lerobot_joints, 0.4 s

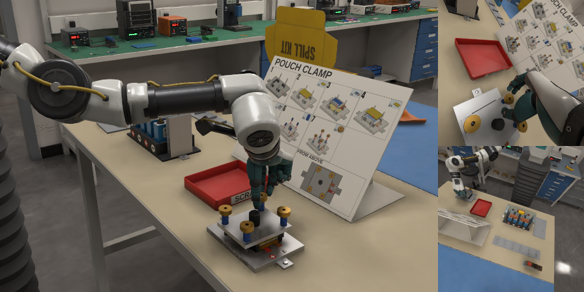R joints 44 36 43 58 -75 -64, 543 -499 73, 0 0 -100, 82 58 0, 41, tips 15 19 124, 23 75 126, 6 75 125, -10 40 66, -22 39 59. Torso joints 415. Base. Camera 48 -1098 514, 50 77 -40, 83 -55 -1
{"j1.pos": 44.1, "j2.pos": 36.3, "j3.pos": 43.4, "j4.pos": 58.0, "j5.pos": -75.3, "j6.pos": -64.2, "grip.pos": 43, "thumb_x.pos": 15.1, "thumb_y.pos": 18.6, "thumb_z.pos": 124.1, "index_x.pos": 23.5, "index_y.pos": 74.9, "index_z.pos": 125.5, "middle_x.pos": 6.0, "middle_y.pos": 74.6, "middle_z.pos": 125.5, "ring_x.pos": -10.0, "ring_y.pos": 40.5, "ring_z.pos": 65.8, "little_x.pos": -21.6, "little_y.pos": 39.3, "little_z.pos": 59.3, "t1.pos": 415.5, "forward.pos": 0.0, "left.pos": 0.0, "turn_left.pos": 0.0}

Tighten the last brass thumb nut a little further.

{"j1.pos": 44.1, "j2.pos": 36.3, "j3.pos": 43.4, "j4.pos": 58.0, "j5.pos": -75.3, "j6.pos": -64.1, "grip.pos": 31, "thumb_x.pos": 15.2, "thumb_y.pos": 24.2, "thumb_z.pos": 124.1, "index_x.pos": 23.5, "index_y.pos": 67.1, "index_z.pos": 125.5, "middle_x.pos": 6.0, "middle_y.pos": 67.3, "middle_z.pos": 125.5, "ring_x.pos": -10.0, "ring_y.pos": 40.6, "ring_z.pos": 65.8, "little_x.pos": -21.4, "little_y.pos": 39.4, "little_z.pos": 59.3, "t1.pos": 415.5, "forward.pos": 0.0, "left.pos": 0.0, "turn_left.pos": 0.0}
